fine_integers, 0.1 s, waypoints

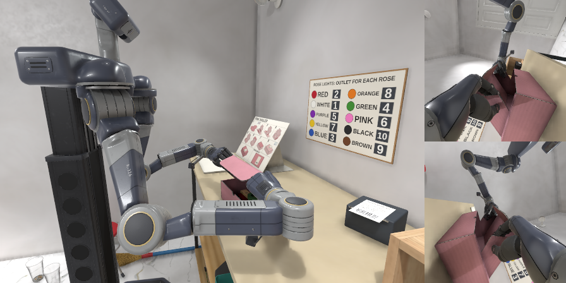R 490 -188 114, 39 74 -55, -50 67 55, 0, tips 8 39 123, 20 55 125, 7 53 125, -10 43 56, -22 42 51. L 442 27 115, 68 -50 -54, 16 82 -55, 0, tips 10 -37 123, 24 -51 124, 5 -51 126, -10 -43 56, -22 -42 51. Base. Camera 275 -779 414, 11 97 -21, 99 -11 -2
49042,-18801,11448,-4289,22989,9941,0,783,3930,12270,1958,5518,12485,652,5290,12548,-995,4309,5564,-2170,4227,5071,44225,2744,11494,-965,22470,-7657,0,968,-3723,12257,2366,-5135,12411,473,-5092,12575,-978,-4255,5587,-2198,-4163,5129,0,0,0

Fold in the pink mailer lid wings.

48911,-18744,9813,-4614,22729,10116,0,2844,6481,11090,1951,3600,11582,511,4104,11875,-1008,4338,5546,-2092,4142,5129,43978,2500,9921,-637,22329,-7749,0,2758,-6167,11271,1914,-3383,11557,443,-3633,11662,-986,-4273,5556,-2111,-4035,5269,-1,-41,0
